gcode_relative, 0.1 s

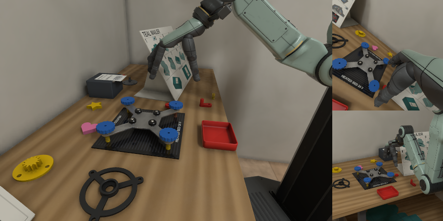R 492 -146 153, 0 1 -100, 95 -31 0, 115, tips 19 -13 148, 27 125 149, 5 126 150, -16 126 145. Camera 611 375 317, -16 -86 -48, -99 17 2

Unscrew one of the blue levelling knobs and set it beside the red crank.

G91 G1 X-11.1 Y-10.1 Z-4.7 A0.3 B0.2 C-1.8 S115.2
